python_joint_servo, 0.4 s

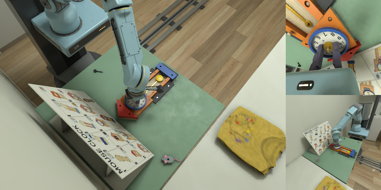R joints -8 52 -28 85 13 58 76, 646 -82 804, 0 0 -100, 86 -50 0, 25. Torso joints 446. Base. Camera 917 -363 1610, -30 35 -89, 74 67 1
arm.servo_j([-0.145, 0.909, -0.481, 1.487, 0.232, 1.013, 1.320])
arm.gripper.move(0.025)
torso.move(0.446)
base.move(0.000, 0.000, 0.000)

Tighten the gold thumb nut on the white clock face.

arm.servo_j([-0.145, 0.915, -0.485, 1.479, 0.236, 1.017, 1.334])
arm.gripper.move(0.039)
